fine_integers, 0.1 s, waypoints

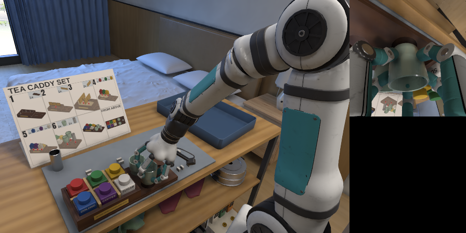R 474 -73 87, 31 23 -92, 49 79 36, 53, tips 0 -35 146, 32 -10 146, 19 27 145, -21 28 145, -31 -11 145. Camera 89 378 651, 48 -72 -51, -80 -59 8
47450,-7288,8668,8202,27514,4635,5281,0,-3546,14550,3243,-1020,14556,1935,2657,14453,-2091,2793,14498,-3101,-1116,14454

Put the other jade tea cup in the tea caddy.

47473,-7300,8193,8220,27484,4642,3850,0,-641,12934,-643,22,12054,-289,-239,12258,281,-370,12196,387,136,12263
